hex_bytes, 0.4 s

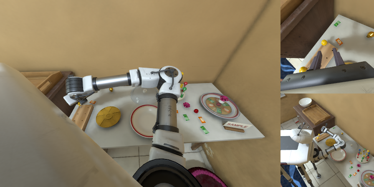R -350 406 366, -48 78 41, 64 0 76, 36. Base. Head 34 44. Camera 1332, 0 69 72, 100 0 0

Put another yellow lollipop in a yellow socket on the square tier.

82D78984A83580B7DAABE800800800800800
